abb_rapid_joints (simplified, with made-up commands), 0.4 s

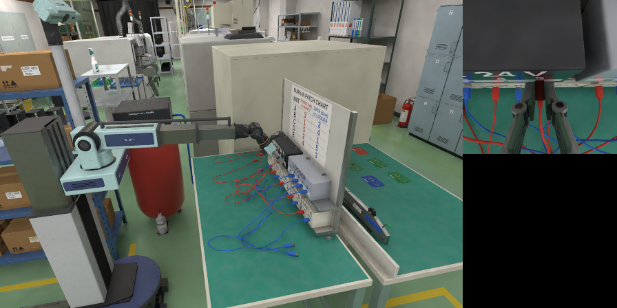R joints 3 88 159 159 1 -51 -6, 961 -45 189, 59 -1 -81, 2 -100 3, 12. Torso joints 715. Base. Camera 505 -1264 861, 14 89 -44, 98 -18 -4
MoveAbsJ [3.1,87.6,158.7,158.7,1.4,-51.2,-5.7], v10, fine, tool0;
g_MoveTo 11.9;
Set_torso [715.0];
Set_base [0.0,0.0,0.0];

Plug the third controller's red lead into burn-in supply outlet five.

MoveAbsJ [3.2,87.6,158.7,158.7,1.8,-51.7,-5.8], v10, fine, tool0;
g_MoveTo 24.1;
Set_base [-0.2,0.0,0.0];
